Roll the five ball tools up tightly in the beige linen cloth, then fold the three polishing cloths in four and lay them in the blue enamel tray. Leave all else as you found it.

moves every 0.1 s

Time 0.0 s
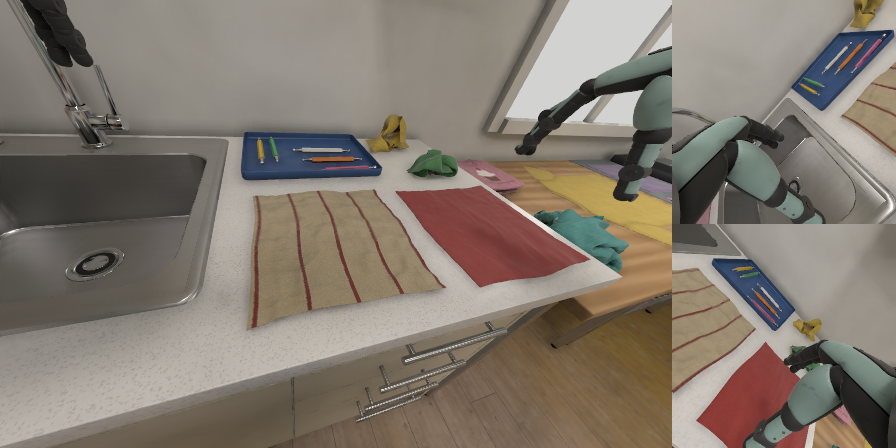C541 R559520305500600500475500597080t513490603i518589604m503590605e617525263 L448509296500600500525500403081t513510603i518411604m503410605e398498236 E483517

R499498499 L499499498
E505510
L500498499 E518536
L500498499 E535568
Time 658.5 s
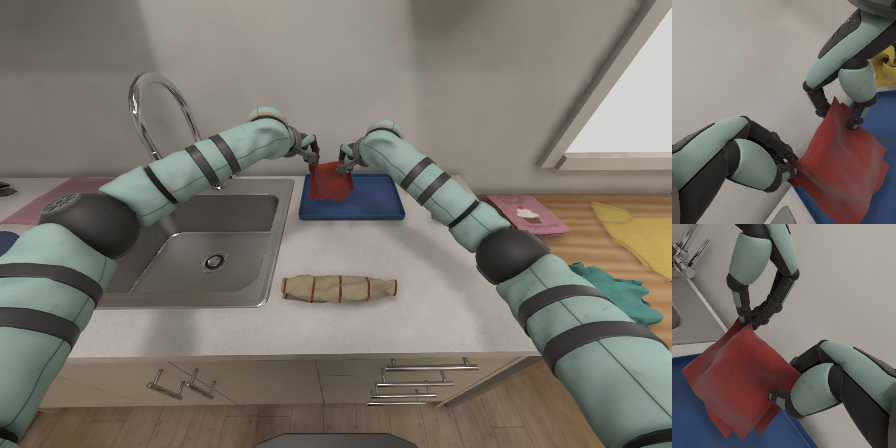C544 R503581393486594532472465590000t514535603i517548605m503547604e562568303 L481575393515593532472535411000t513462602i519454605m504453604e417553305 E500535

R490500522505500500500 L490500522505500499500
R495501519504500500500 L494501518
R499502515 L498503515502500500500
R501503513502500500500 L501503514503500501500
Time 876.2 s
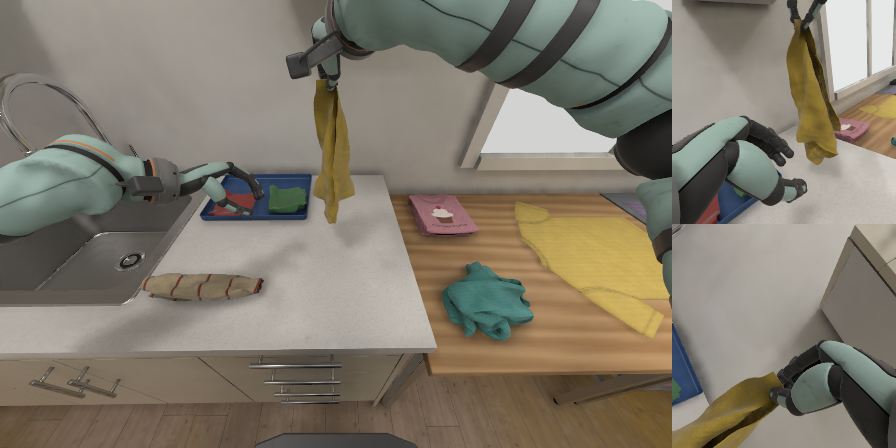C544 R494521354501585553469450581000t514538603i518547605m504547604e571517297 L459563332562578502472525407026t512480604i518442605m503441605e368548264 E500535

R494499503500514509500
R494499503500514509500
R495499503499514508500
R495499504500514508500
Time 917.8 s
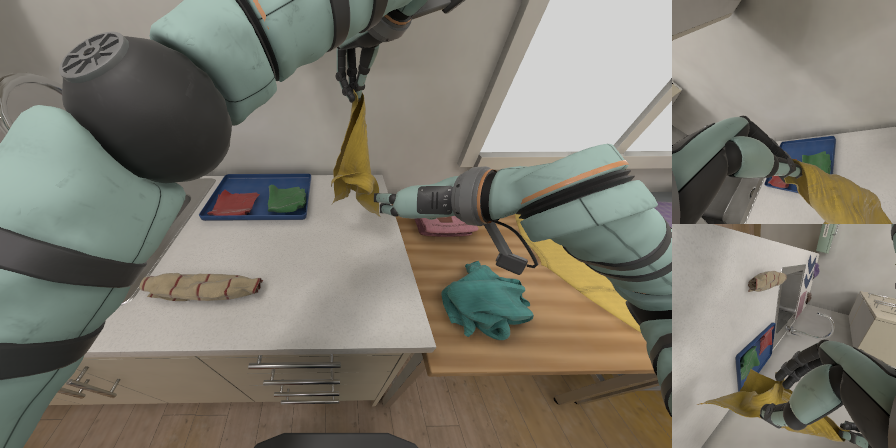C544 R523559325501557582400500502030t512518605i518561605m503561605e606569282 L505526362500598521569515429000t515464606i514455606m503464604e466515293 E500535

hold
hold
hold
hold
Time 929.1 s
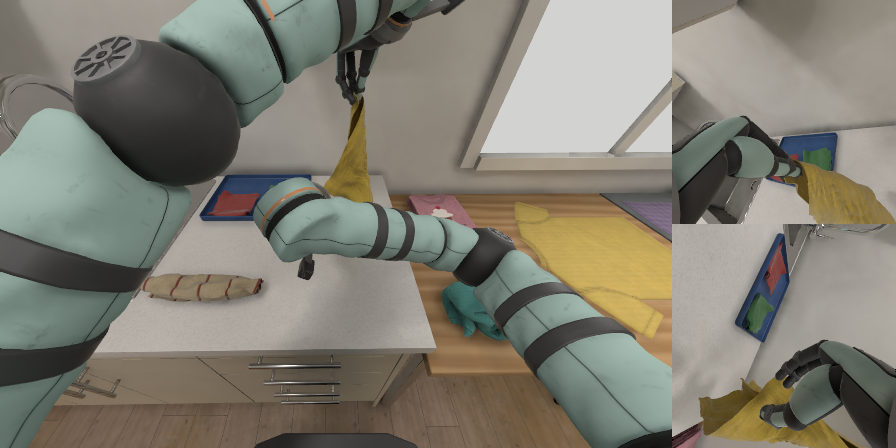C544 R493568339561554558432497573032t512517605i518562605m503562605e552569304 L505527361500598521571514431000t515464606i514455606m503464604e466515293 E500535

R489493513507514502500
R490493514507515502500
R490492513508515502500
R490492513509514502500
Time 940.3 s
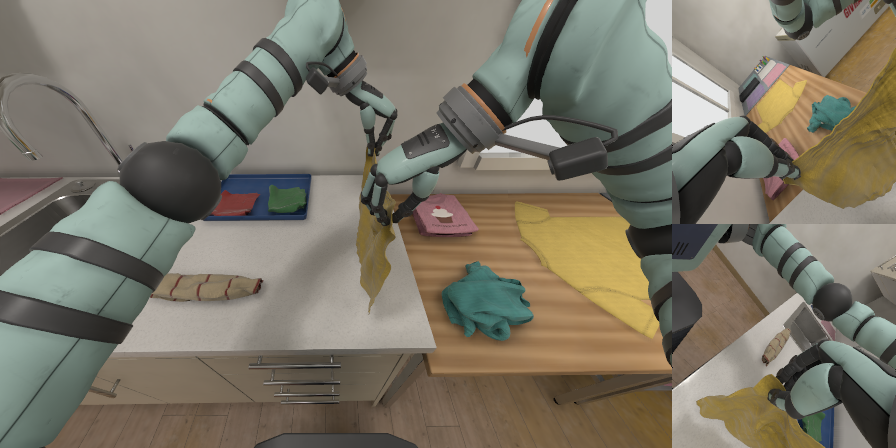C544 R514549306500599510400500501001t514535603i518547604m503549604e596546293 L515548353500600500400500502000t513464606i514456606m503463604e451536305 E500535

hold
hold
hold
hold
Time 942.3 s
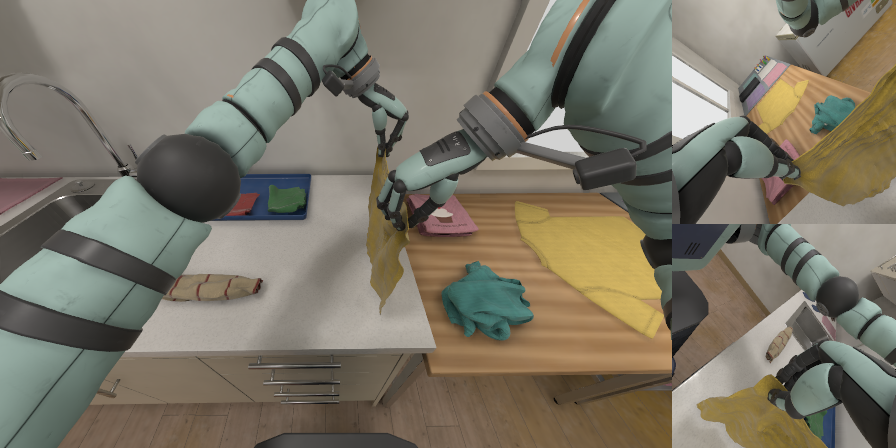C544 R520551305500599510400500501001t514535603i518547604m503549604e601548289 L521549354500600499400500502000t513464606i514456606m503463604e459533302 E500535

R507501497 L506502499
R502504498500500499500 L501504498
R496507499500500498500 L496507498501500499500
R493508500500500498500 L492509498501500498500
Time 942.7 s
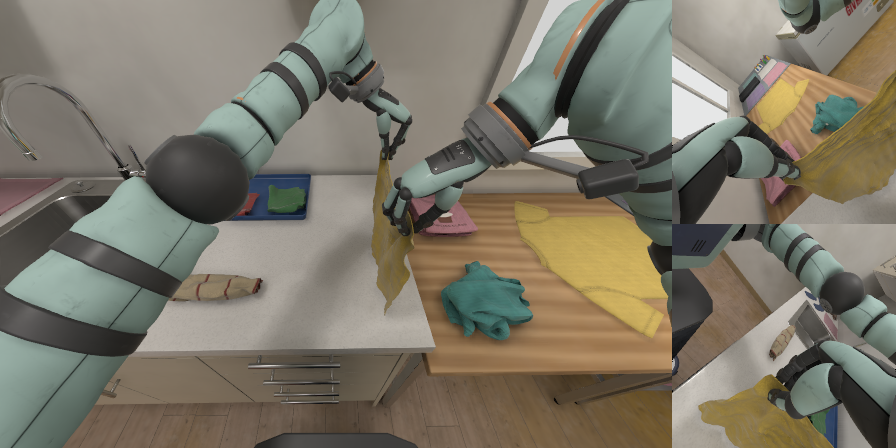C544 R521553305501599511400501501001t514535603i518547604m503549604e601549289 L522551355500600500400500502000t513464606i514456606m503463604e459534302 E500535

R493508499500500498500 L491509498500500498500
R494508498 L493508498500500498500
R494508498500500499500 L494508497500500498500
R491510498500500498500 L491510497499500498500
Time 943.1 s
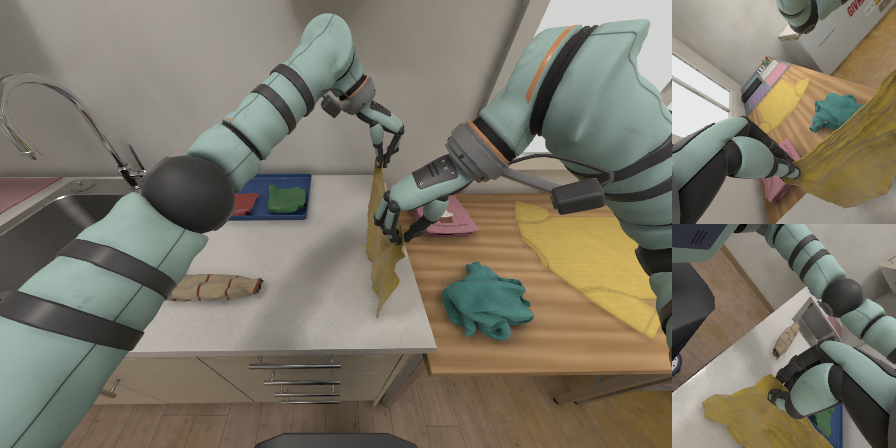C544 R519557305503599510400503502001t514535603i518547604m503549604e601551290 L520556355503600500400503502000t513464606i514456606m503463604e453541305 E500535

R486512499 L485512498499500498500
R483513499500500498500m500498500 L483513498500500498500
R482513499e486510509 L482513499500500498500
R483513499501500499500e485512509 L483513499
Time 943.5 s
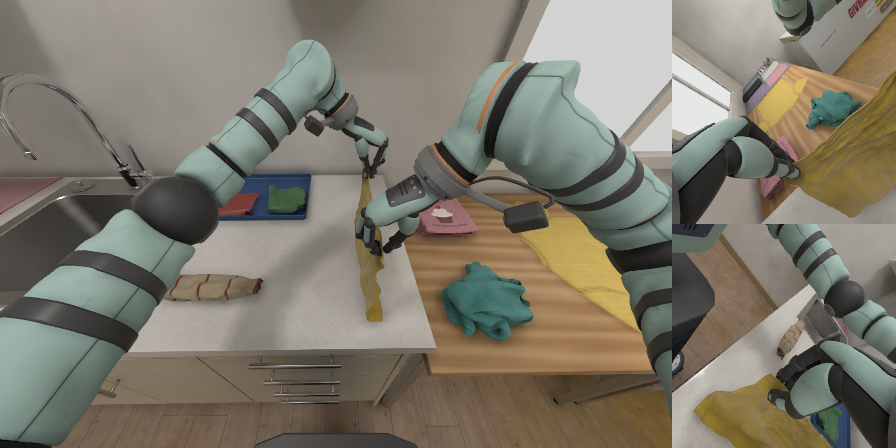C544 R513564305506599510400506501001t514535603i518547604m503549604e595554293 L513563355506600500400506501000t513464606i514456606m503463604e444549307 E500535

R485513498500500498500i499495498 L484513498500501498500e483513501
R485513498500500498500 L484513498
R484512499 L484512498500500498500
R484513499500500499500 L484513498
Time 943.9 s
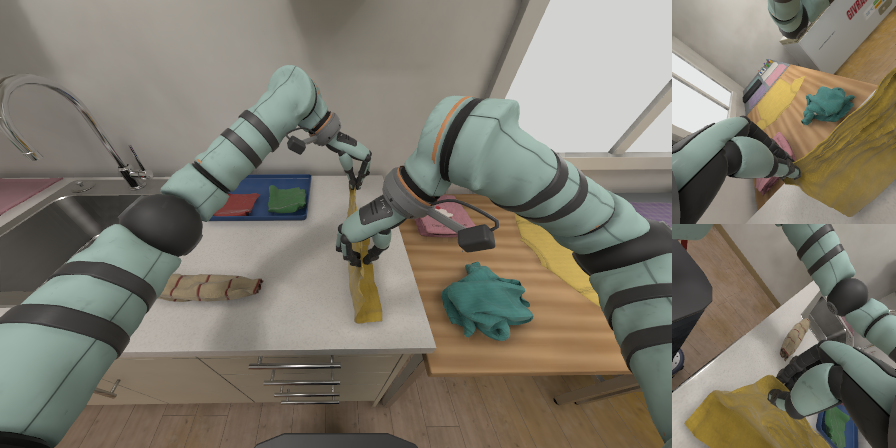C544 R506570305509599510400508502001t514535603i517547604m503549605e589558297 L507569355509600500400509502000t513464606i514456606m503463604e435556308 E500535

R485513499500500498500 L484512499500500499500
R485512499 L485512499499500499500
R485512499501500499500 L485513499499500498500
R485512498 L485512499
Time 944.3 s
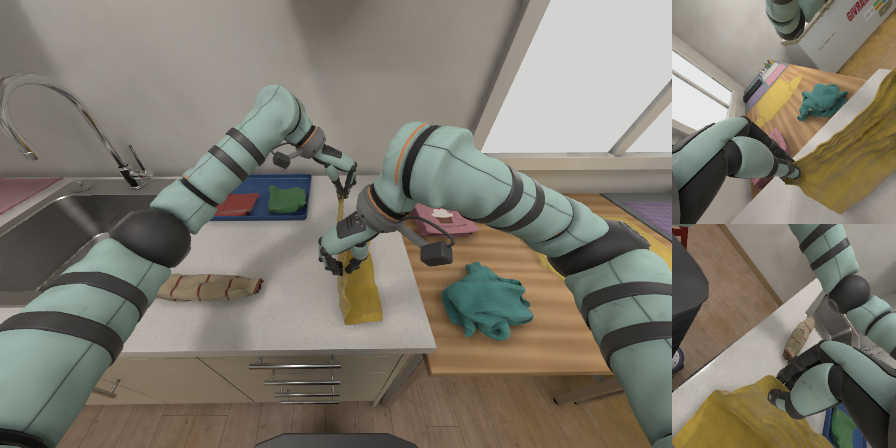C544 R499577305511599510401511502001t514535603i517547604m503549605e583560299 L500576355511599499401511502000t513464606i514456606m503463604e429562307 E500535

R485512498500500499500 L485512499500500499500
R485512499e484512504 L485512498500500499500
R485512499500500499500e484513504 L484512498500500499500
R485513499501500498500e485510503 L485512499500500499500
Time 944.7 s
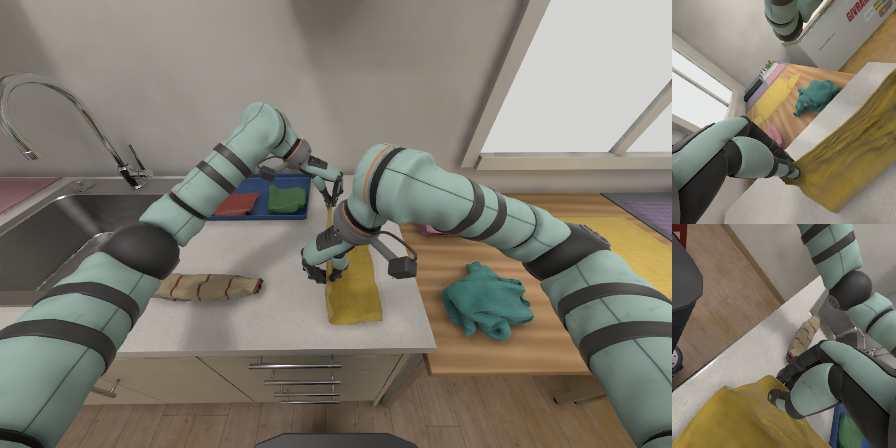C544 R493583305513599510401513502001t514535603i517547604m503549605e577564301 L493581355513599500401513502000t513464606i514456606m503463604e423567305 E500535

R486511499e486508502 L486511499500500499500
R488507498 L488507499500500499500
R491503498500500500500 L491503498
R492501499 L492501498
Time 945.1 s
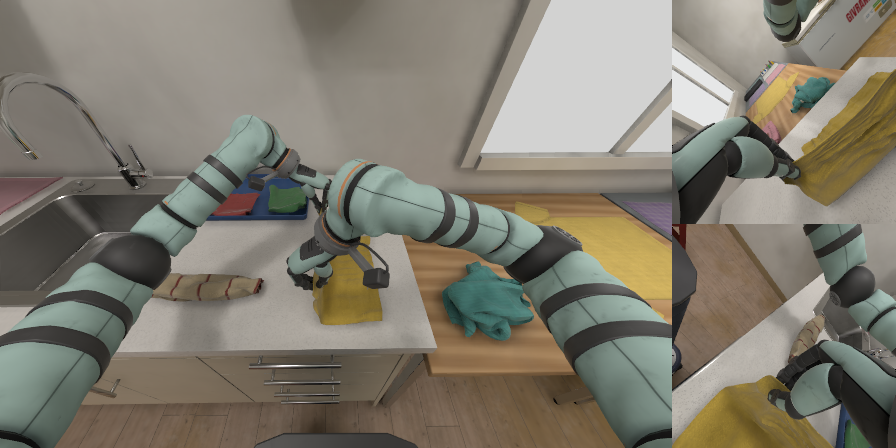C544 R487587305514598510401514502001t514535603i517547604m503549605e572566302 L488586355514599500401514501000t513464606i514456606m503463604e419570303 E500535

R492501499 L491500499
R492500499 L491501499
R491500499 L492501499
R491501499 L491501499
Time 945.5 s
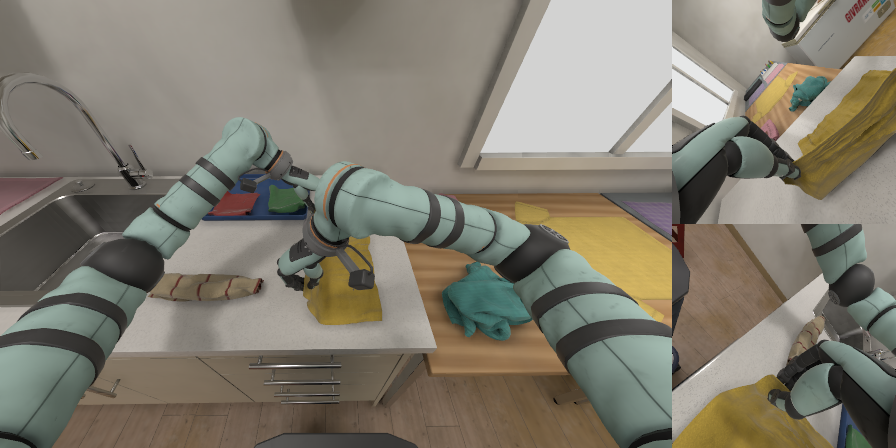C544 R483588305514598510401514502001t514535603i517547604m503549605e568567303 L484587355514599499401514502000t513464606i514456606m503463604e417571302 E500535

R492501499 L492500499
L495499498
R499498498 L499499498
hold
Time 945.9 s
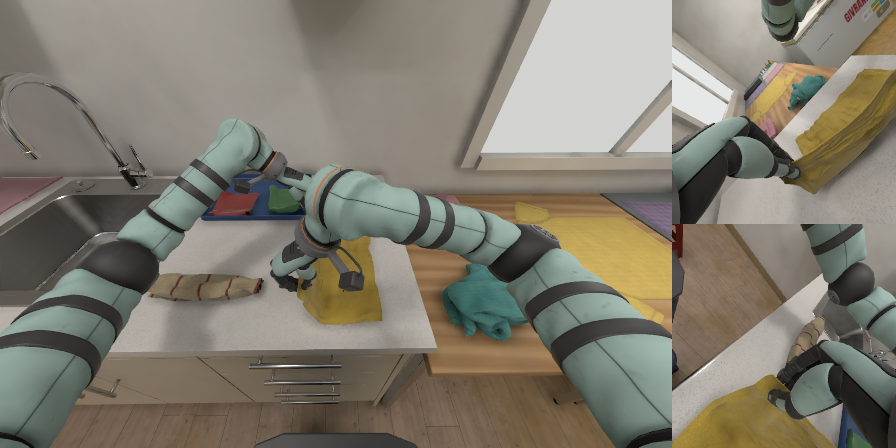C544 R481588305514598510401514502001t514535603i517547604m503549605e566567303 L482587355514599500401514501000t513464606i514456606m503463604e415572302 E500535

R501499499
hold
hold
L501498499
R502499499 L502498499
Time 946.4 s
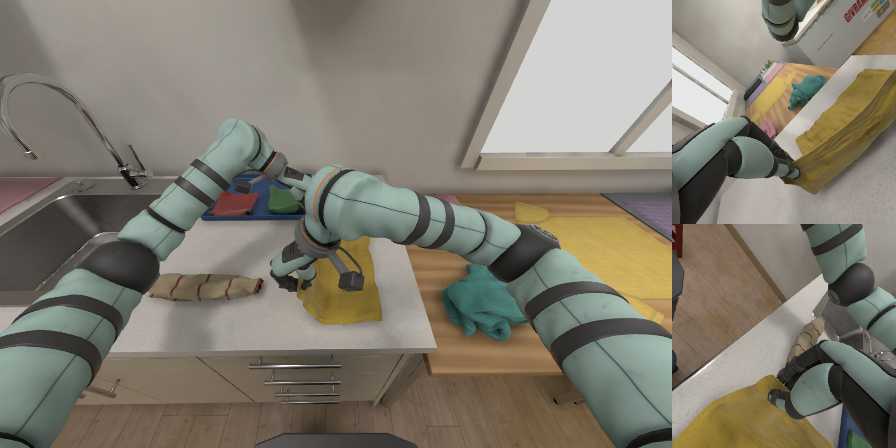C544 R481588305514598510401514502001t514535603i517547604m503549605e566567303 L482587355514599499401514502000t513464606i514456606m503463604e415572302 E500535

L502498499
R501498499
R500498499
hold
hold
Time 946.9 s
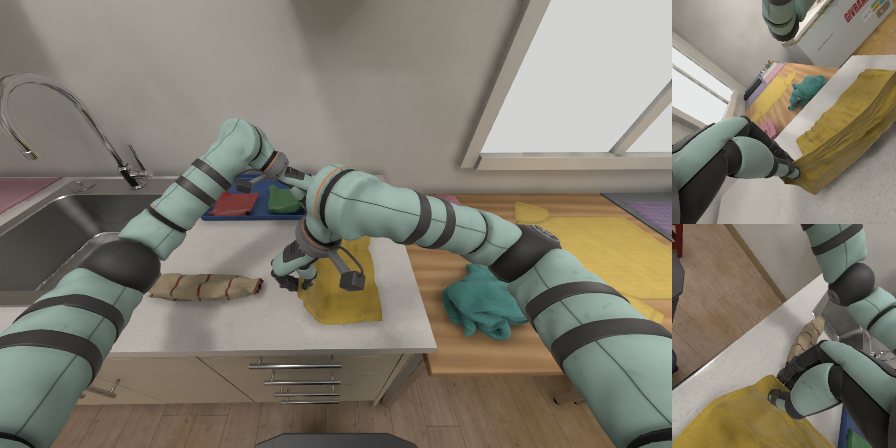C544 R481588306514598510401514502001t514535603i517547604m503549605e566567303 L482587355514599499401514502000t513464606i514456606m503463604e416571302 E500535

hold
hold
R505500499 L506500498
R510501499 L511502498
R512502499 L512503499
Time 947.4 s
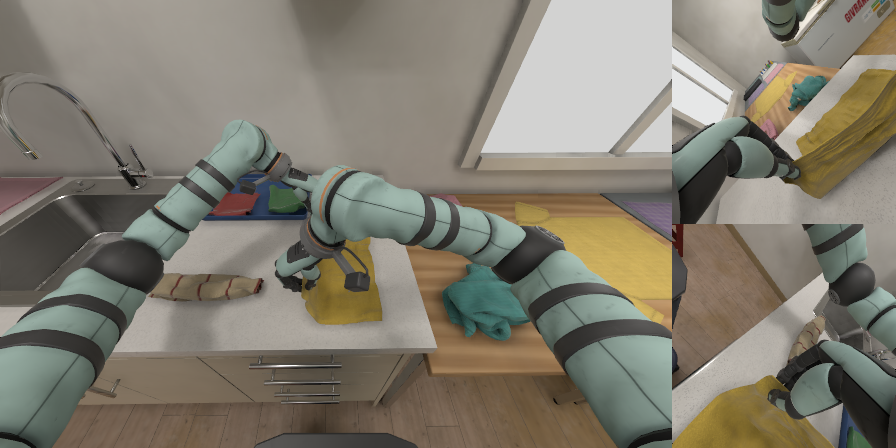C544 R483589306514598510401514502001t514535603i517547604m503549605e568567303 L485588355514599499401514502000t513464606i514456606m503463604e417572302 E500535

R513502499 L512503498
R512501499e510508496 L512502498
R511502499 L512502498
R512505499 L512505498
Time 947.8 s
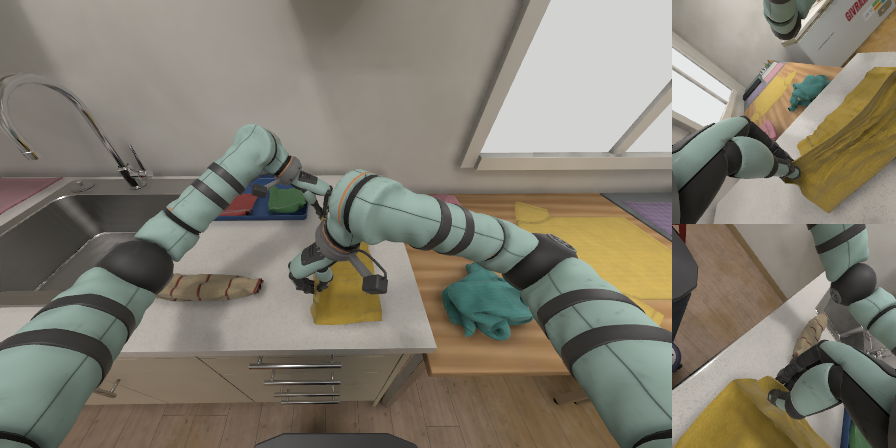C544 R489590306514598510401514502001t514535603i517547604m503549605e573570301 L490590355514599499401514502000t513464606i514456606m503463604e420573303 E500535

R513507499 L513508499
R513508499 L513508499
R513509499500500501500 L513508498
R513509499 L513509499501500501500
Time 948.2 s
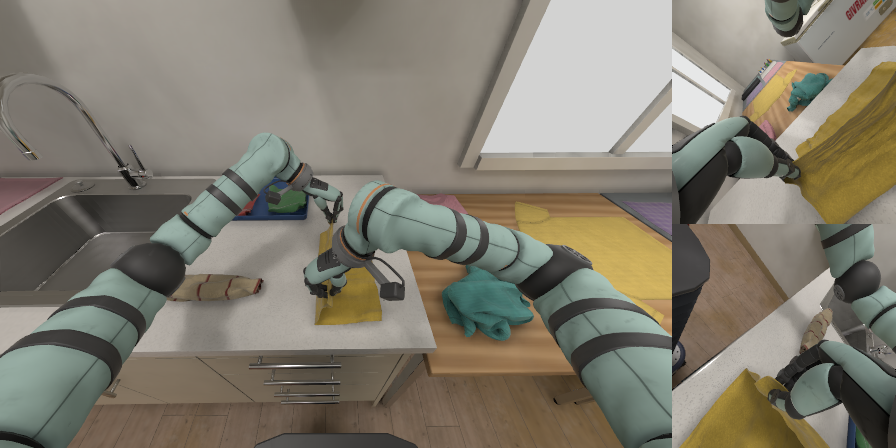C544 R494595306513599510401513502001t514535603i517547604m503549605e579574298 L495594355514599499401514502000t513464606i514456606m503463604e424575303 E500535

R513508499 L513509498
R513508499 L512508498
R512509499 L513508499500500500500
R513509499500500501500 L513508499500500501500
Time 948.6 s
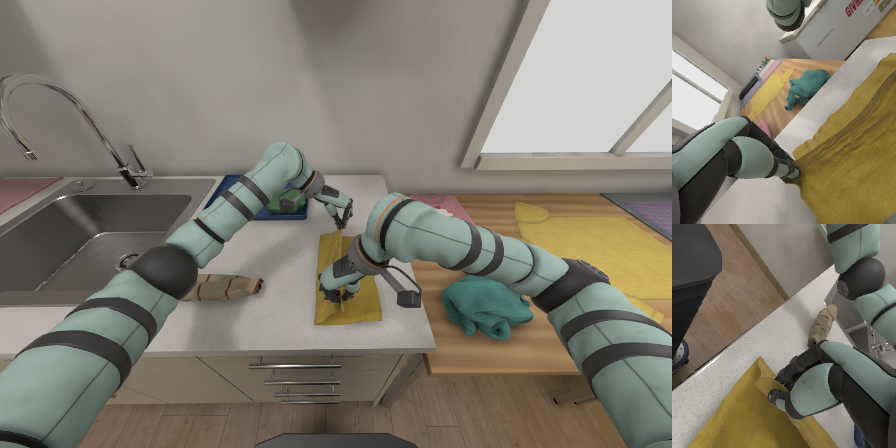C544 R500599306513599510401513502001t514535603i517547604m503549605e585578295 L501599355513599500401513502000t513464606i514456606m503463604e429576303 E500535

R513509499500500502500 L513509498500500502500
R514510499e513515487 L513510499
R514510499500500501500 L514509499500500501500
R513510499500500501500 L513509499
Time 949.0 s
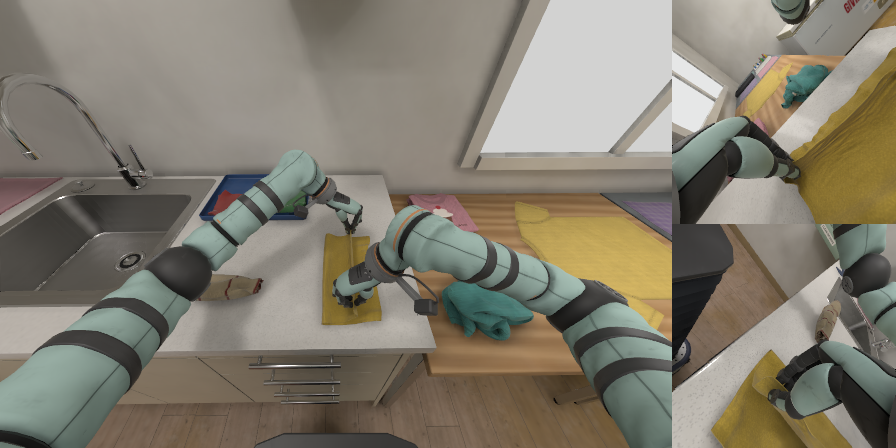C544 R506604305510599510401510502001t514535603i517547604m503549605e591583289 L507604355510599499401510502000t513464606i514456606m503463604e434577303 E500535

R512509499500500501500 L512509498501500501500
R510507498500500502500 L511507498501500502500
R509504499 L509504498500500502500
R509503499500500501500 L508503499
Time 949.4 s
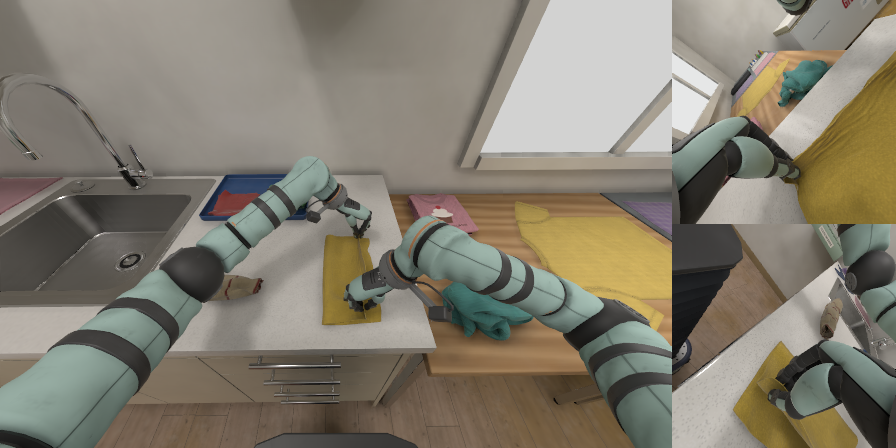C544 R511608305508599510400508502001t514535603i517547604m503549605e596587283 L512607355508600500400508502000t513464606i514456606m503463604e439577303 E500535

R509504499500500501500 L508503499500500501500
R508503499500500501500 L508503498500500502500
R507503498500500501500 L508502498
R505501499500500501500 L504501499
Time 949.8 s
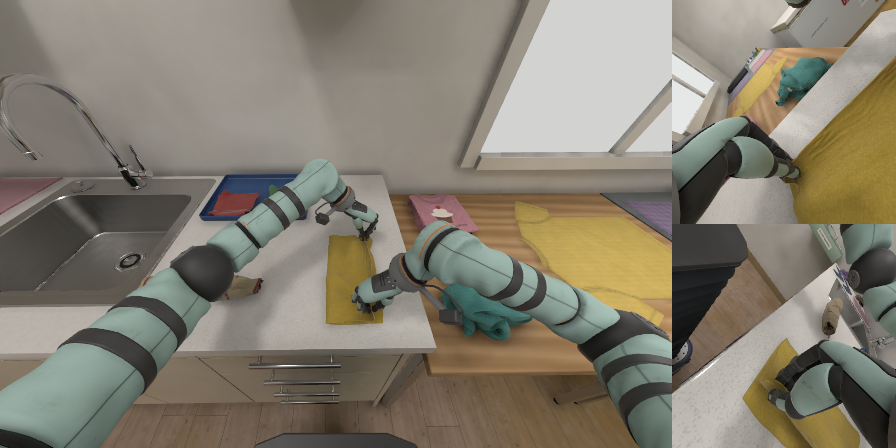C544 R515610305506599510400506502001t514535603i517547604m503549605e600588279 L516609355506600499400506502000t513464606i514456606m503463604e443576303 E500535

hold
R499499499
hold
hold
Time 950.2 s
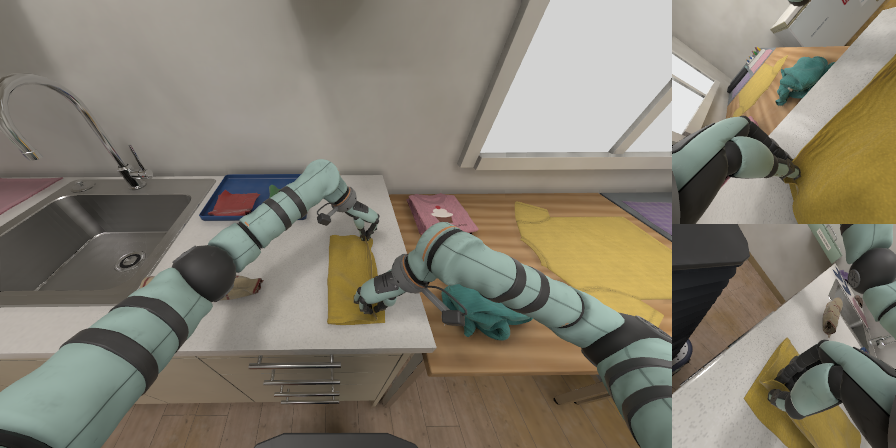C544 R515610305505599510400505502001t514535603i517547604m503549605e600589279 L516610355506600500400506502000t513464606i514456606m503464604e444576303 E500535

hold
R499498499
R498498499
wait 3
R499500499t501513495i500490496m500496498 L499500499t502473488i502519492m501505497
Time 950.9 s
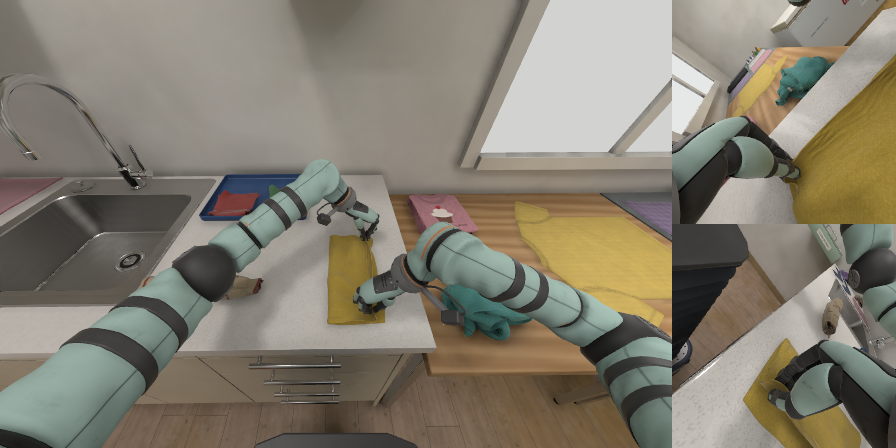C544 R515610305506599510400505502001t514535603i517547604m503549605e600589279 L516610355506600500400506502000t513464606i514456606m503464604e444576303 E500535

R499502499500500499500t502522489i499484493m500492496 L499502499500500499500t504464481i501525487m501508495
R500503499t503524487i499483492 L500503498t504463480m501508495
R500503500500500499500t502523488i497484492m501492496 L500503498500500499500t503464481
R501501499t500519491i497487494m501494497 L501501499t501473487i498518491m500501498
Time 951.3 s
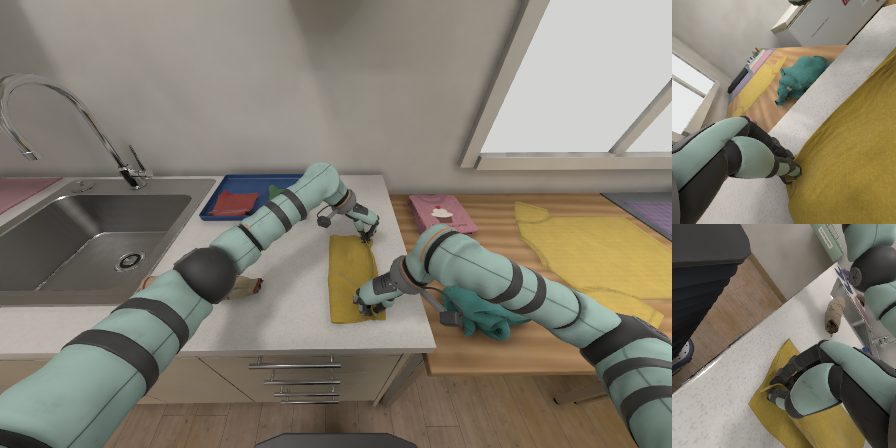C544 R515611305507599510400506502000t515535603i519547605m503548604e600589279 L517611355507600500400507502000t515463606i518456606m504467602e444578303 E500535

Rt500517493i498488495m501495498 L501499499t499487494i499510496m500496501
R501500499t499512495i497491496m500496498 L501498499t497505499i500497499m499488503
R502500499t498501499i498499499m500501500 L502498499t497501499i499500500m499491504
Rt498492502i499504501m500504501 L502499499t497506499i499497499m499485504
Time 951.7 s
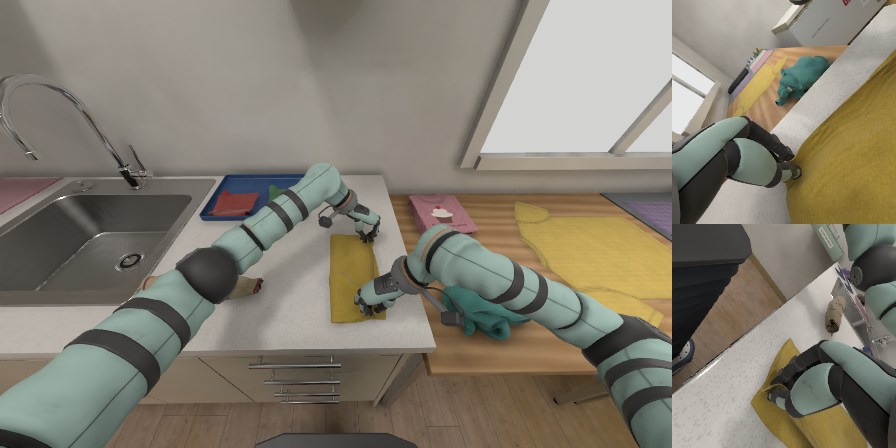C544 R516612305507599510400507502000t515535603i518547605m503548604e600589278 L517611355507600499400507502000t515465605i518454606m504463602e445577303 E500535

R502499500t498491502 L502499499t497504499i499501498
Rt499489502i500508501m500505501 Lt497509499i500495498m500484502
R501499499t500496500m500502500 L501498498t498505500i500497499m500493501
R501500499t500495500i501510500m500504500 L502498498t500507501i500493501m500495500
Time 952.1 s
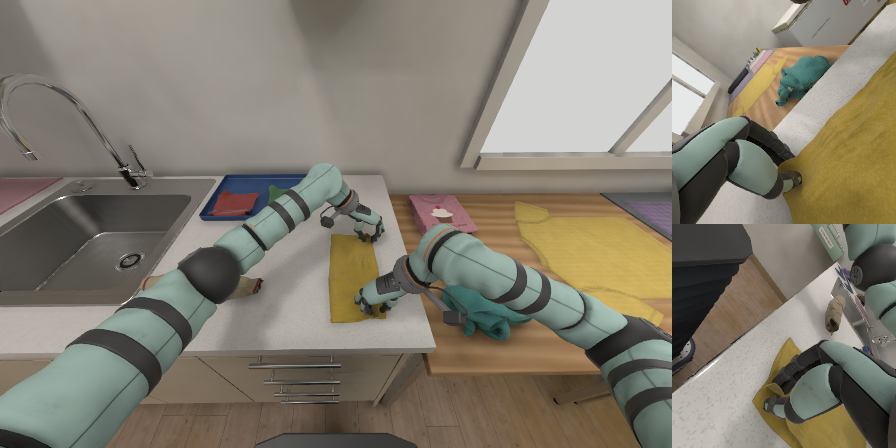C544 R517611306507599510400507502014t513526605i517551605m503553605e601589278 L518612355507600499400507502010t512471604i517451604m503446606e446577303 E500535

R501500499t500499500i501507501m500502500 L502498499i500495501m500500499
R501499499t500495500i501511501m500505500 L501498499t501507500i500492500m500496499
R501499498t500497500i500509501m500503500 L501498498t501502500i500497500m500499500
R501500498t500495500i500511500m500505500 L501498498t501507500i500494500m500495500
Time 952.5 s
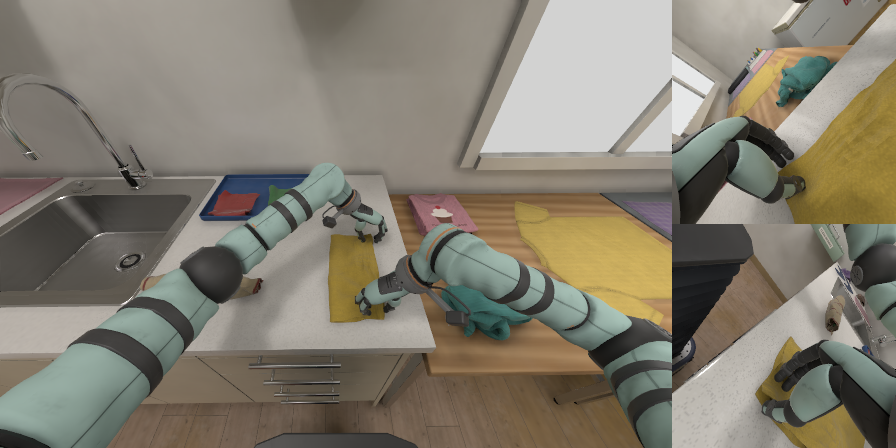C544 R518611305507599510400506502023t513522605i518558605m503557605e602588277 L519612355507600499400507502021t512477604i517444605m503443605e447577303 E500535

R501500499 L501498499t500505500
Re498504499 Lt500503500
Ri500504501 Lt500501500
Ri500502501
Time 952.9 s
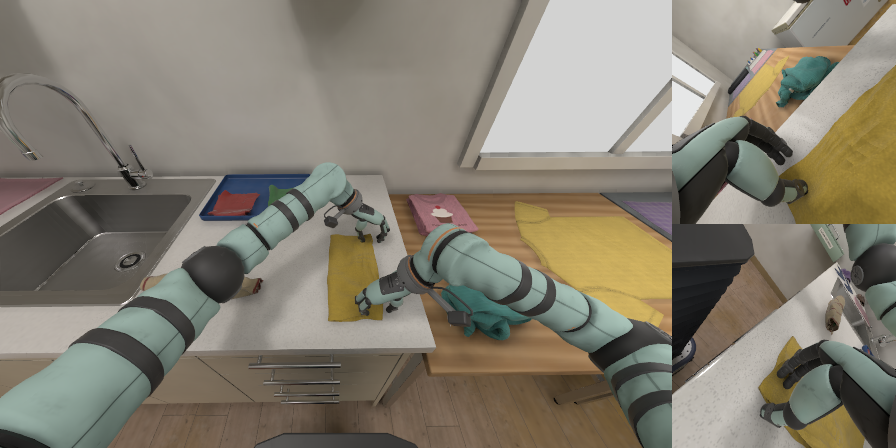C544 R518611305506599510400506502032t512518605i518565605m503561605e602589277 L520611355507600499400507502030t513482604i517439605m503439605e447576303 E500535

Ri500501501
R499499499i500500501 L499497499
R499492499i500500501 L499491499
R499485500500501499500t500499500m500501500 L498484498500499500500t500501500i500499500m500499500
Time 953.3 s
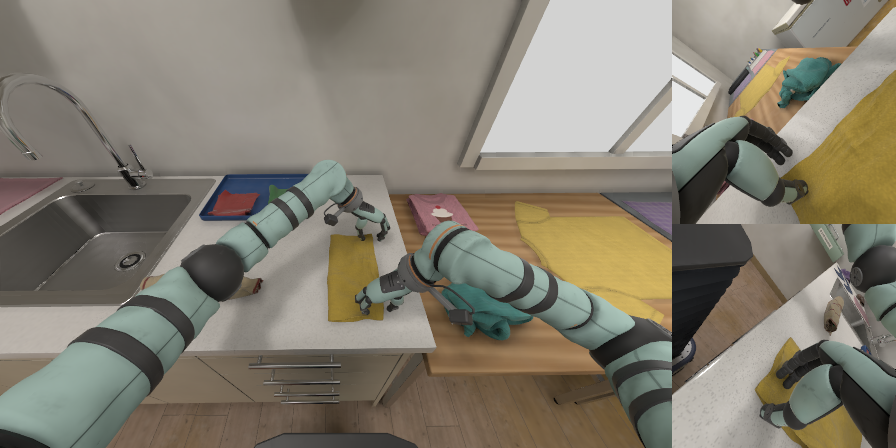C544 R518609305507599510400507502032t512518605i518565606m503561605e602588277 L520609355507600499400507502030t513482604i517439605m503439605e447576303 E500535

R500484502500506500500i500498500 L493483496500494500500
R500487503499511502500t500498500i500498499m500502500 L488486494499489499500t500502500i500499500m500498500
R500489504499513503500m500501500 L485488494498487499500i500499500
R501490505499513502500t500498500m500501500 L485489494498487499500t500502500i500499500
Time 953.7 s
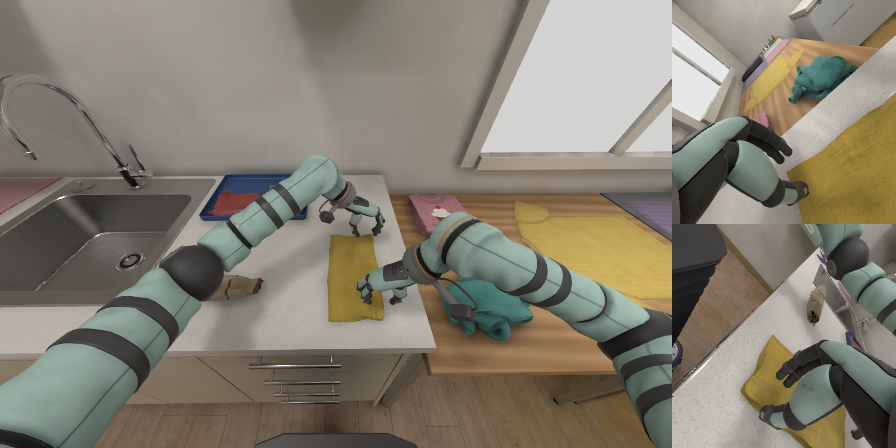C544 R519604307505600508402504518033t512517605i518563605m503563605e603584278 L515603353507600499401507485033t512484604i518438605m503437605e439577303 E500535

R501494506499512502500i500501500 L488494492499488500500i500499500
R500497506499511502500t500498500m500501500 L490497491499489500500i500498500m500499500
R500498506499511502500e498504499 L490498492498490499500t500501500i500499500
R500498506499510502500i500501500m500502500 L489498492499490500500t500502500i500499500m500498500
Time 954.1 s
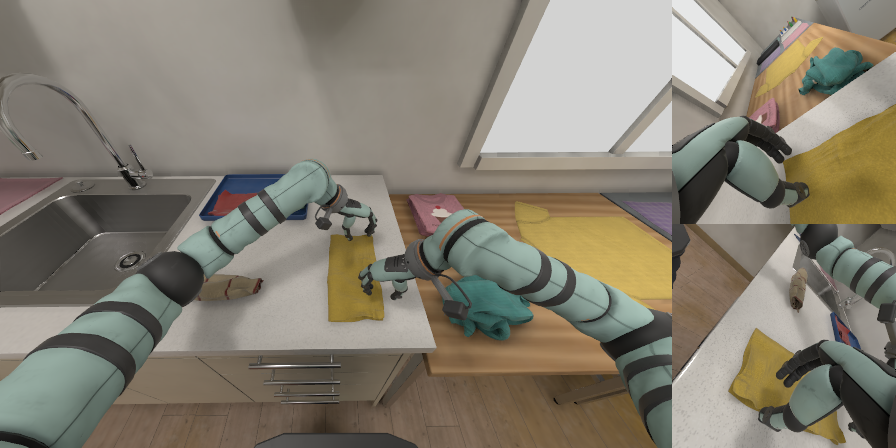C544 R519603310503600505406501535036t512515605i518563605m503564605e604584278 L511603350508600499405507468036t512485604i518436605m503436605e430579302 E500535

R499499506499510502500 L490499491499490500500i500499500
R499499506499510501500t501499500i500502500 L490498491499490499500
R499498506499510501500 L490498492499490500500i500499500
R500498506499510502500t500498500m500501500 L490498492498490500500t501501500i500498500m500499500
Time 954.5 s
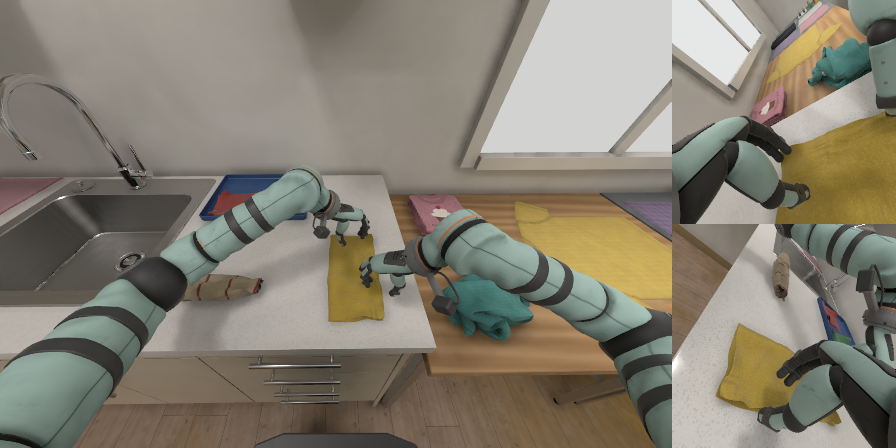C544 R519603313502600503412500547038t513514605i518565605m503565605e604584278 L507602347508600499411507455038t512486604i518435605m503435605e423580301 E500535

R500498506499510502500i500501500 L490498491498491500500i500499500
R500498506499510502500t500498500i500501500m500502500 L490498492499491500500t500502500i500499500m500499500
R499498506499510501500i500501500 L490499492499490500500i500499500
R499499507499511501500t500498500i500502500 L490499491499489500500t500502500i500498500m500498500
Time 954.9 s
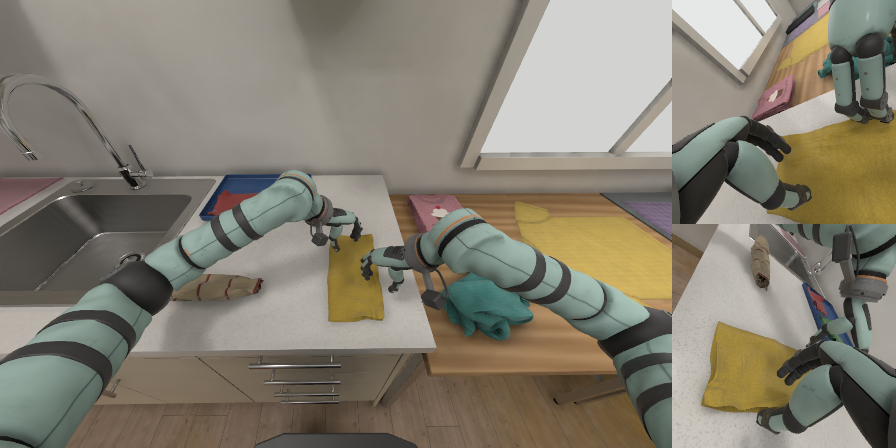C544 R519603317499600500422499562042t513512605i518566605m503567605e603584279 L502602343509600498420506440041t513488604i518434605m503434605e417581299 E500535

R498500510499513502500 L492500488499487500500
R498502513499516503500t500498500i500502500m500502500e493508502 L493503486498485499500t500502500i500498500m500498500
R498503514499517503500 L493504485498483499500
R497503514499517503500t500498500i500502500m500502500 L493504485498483500500t500502500i500498500m500498500
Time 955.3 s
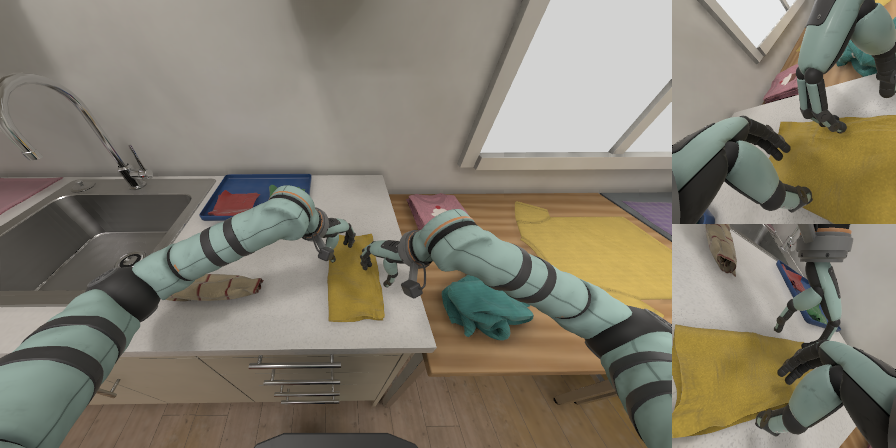C544 R518604323494600499439498579045t513510605i518568605m503569605e601586280 L499604338511599498437505423045t513490604i518432605m503432605e413582297 E500535

R497503515499517503500 L493504485498483500500
R497503514498517503500 L494504486498484500500
R497504510499513502500 L496505489498488500500
R498506506500508501500 L499505492499492500500
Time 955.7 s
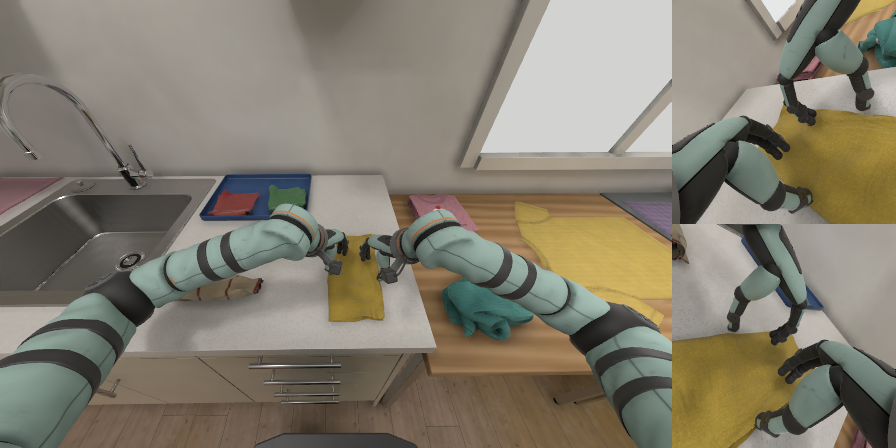C544 R517607329490599498458498591047t512509605i518569605m503569605e597587282 L497607333511599498455503411047t513490604i518431605m503431605e411584296 E500535

R498507505500506501500 L500506493499494500500
R499506505500505501500 L500506494499494500500
R499503502500503501500 L500503496
R499500499500501500500
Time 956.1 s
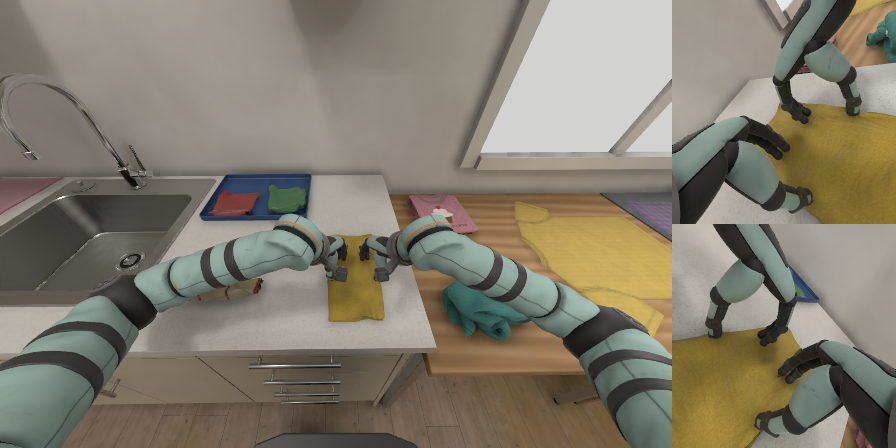C544 R517609331488599498464498593047t512509605i518569605m503569605e596589282 L497609331511599498461503408047t513491604i518431605m503431605e412585296 E500535

hold
R500498499
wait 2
R499501499 L500501499
R498503499 L499504499
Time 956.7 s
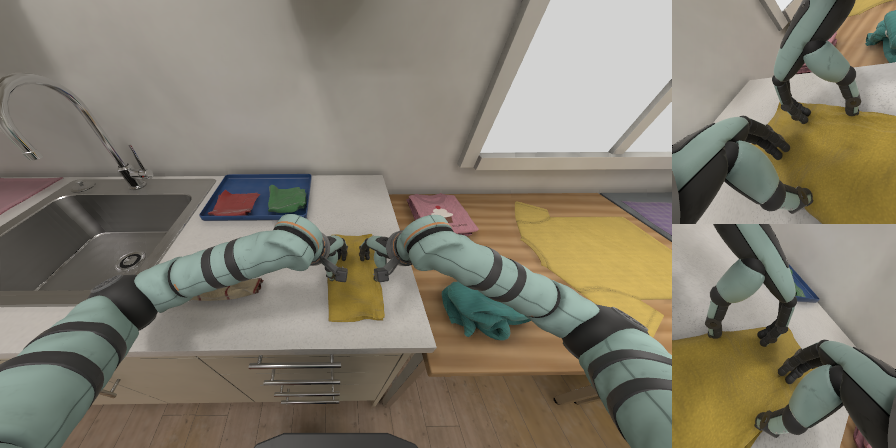C544 R517610331489599498464498593047t512509605i518569605m503569605e596589282 L497610331511599498461503408047t513491604i518431605m503431605e412586296 E500535

R498503499 L499505499
R499503499 L499504499
R499503499 L500502499
R500502498 L500501499
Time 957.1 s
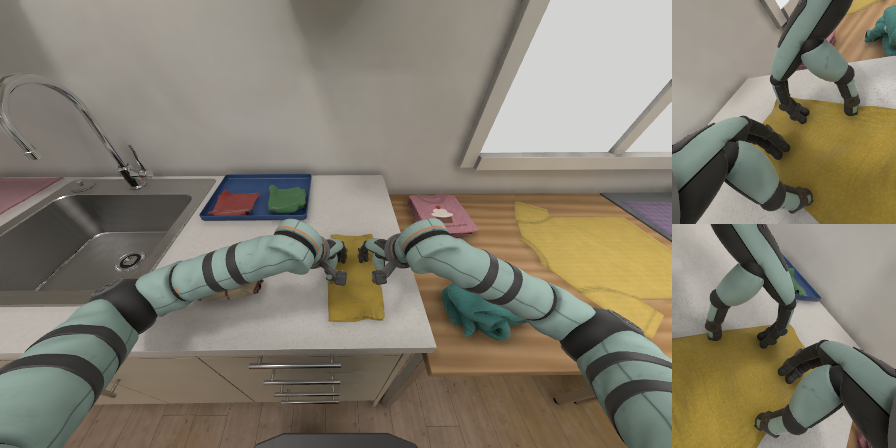C544 R516612331489599498464498593048t512509605i518569605m503569605e595591282 L497612331511599498461503408047t513491604i518431605m503431605e412587295 E500535

R500502498 L499502499m501500500
R500503499m501500500
Rt501499500 L500502500t500501500
Rt501501500i500498500m500498500 Lt500499500i500502500m500502500
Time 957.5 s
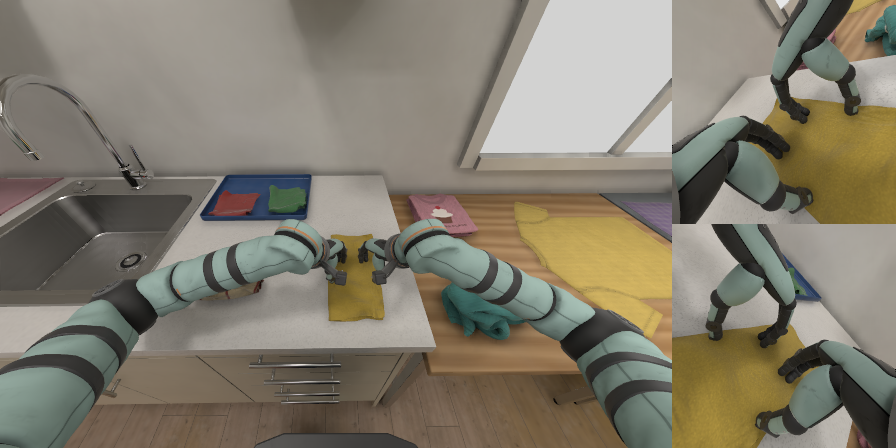C544 R516612331489599498464498593047t512510604i518569605m504569605e595591282 L497612332511599498461503408047t513491604i518431605m504431605e412587295 E500535

Rt501506500i500496500 Lt500494500i500504500
Rt501512499i500493499m500496499 L500502499t500488499i500507500m500503500
Rt501516498i500491499m500495499 Lt501483498i500509499m500505500
R499503500t501517497i500491499m500494499 Lt501483497i500510498m500507499
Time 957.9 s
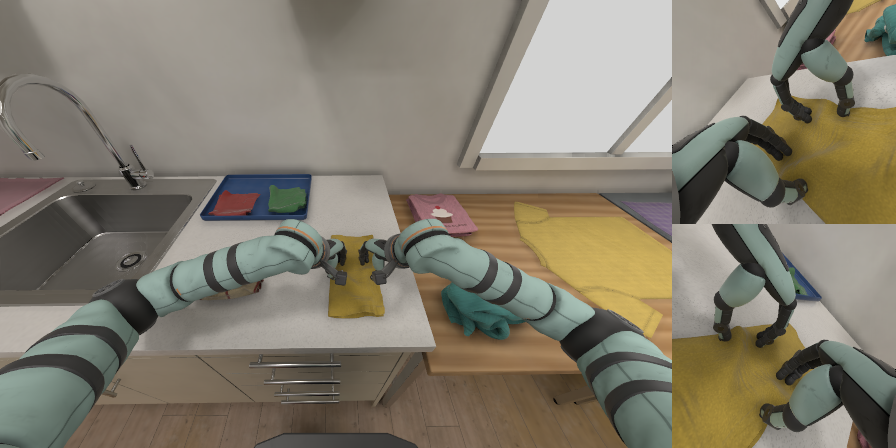C544 R516612331489599498464498593034t513518604i518562605m504566604e595591282 L497612332511599498461503408033t513481604i518438605m504433605e412587295 E500535

Ri500493499m500494500 Lt501489498i500507499m500507500
Rt500504500i500497500 Lt500497500i500503500
Rt499498501 Lt499502501i500500501
Rt499496502i500501501m500497501 Lt499504502m500503501
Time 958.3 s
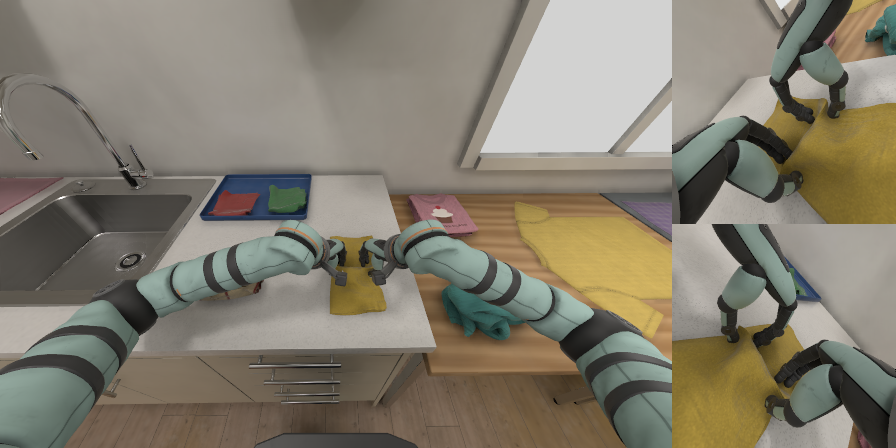C544 R516612331489599499464497593020t513527603i518557605m504562604e595591282 L497612331511599499461503408020t513474603i518443605m504439604e412587295 E500535

Lt499504501
Rt500496501i500501500 Li500499500
Rt500494501i500503500m500499500 Lt500505501i500497501m499500501
Rt499491501i500504500m500501500 Lt500508501i500495501m499499501
Ri500504501m500501501 Lt500508501m499498501
